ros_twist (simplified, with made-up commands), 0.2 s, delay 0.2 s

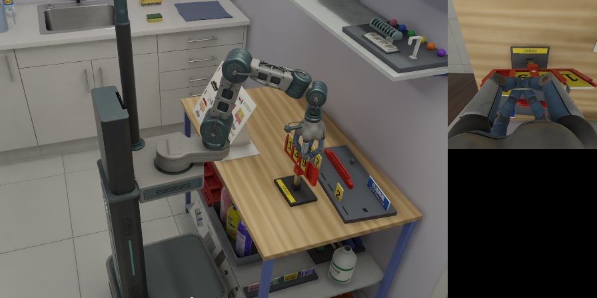R 508 -233 1033, 0 -1 -100, 73 68 -1, 5, tips 0 -12 157, 12 0 156, 0 12 156, -12 0 157. Base. Camera -338 -1370 2093, 32 73 -61, 93 -38 4

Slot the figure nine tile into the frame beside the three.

twist: {linear: {x: 0.000, y: 0.000, z: 0.000}, angular: {x: 0.00, y: 0.00, z: 0.00}}
gripper: {position: 0.007}
thumb: {thumb_x: 0.000, thumb_y: -0.044, thumb_z: 0.018}
index: {index_x: 0.059, index_y: 0.000, index_z: 0.028}
middle: {middle_x: 0.008, middle_y: 0.061, middle_z: 0.028}
ring: {ring_x: -0.069, ring_y: 0.000, ring_z: 0.031}
cmd_vel: {linear: {x: 0.000, y: 0.000}, angular: {z: 0.00}}
